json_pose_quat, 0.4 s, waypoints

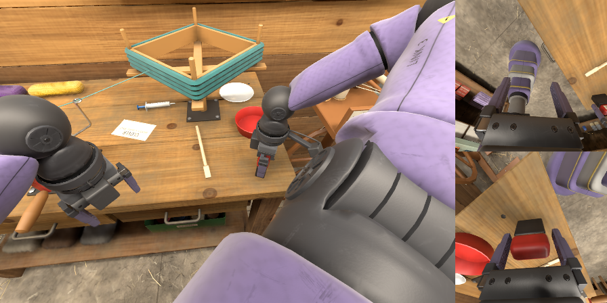R 190 -342 48, 0 1 -100, -35 94 1, 68. L 325 -41 128, 0 0 -100, 0 -100 0, 68. Head -51 51. Camera 86 -62 434, 40 -49 -78, -77 -63 0
{"right": {"position": [0.190, -0.342, 0.048], "rotation": [0.001, 0.180, -0.984, -0.004], "gripper": 0.068}, "left": {"position": [0.325, -0.041, 0.128], "rotation": [0.001, -1.000, 0.000, 0.001], "gripper": 0.068}, "head": [-0.886, 0.884]}

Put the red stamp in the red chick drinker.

{"right": {"position": [0.190, -0.342, 0.046], "rotation": [0.000, 0.178, -0.984, -0.002]}}
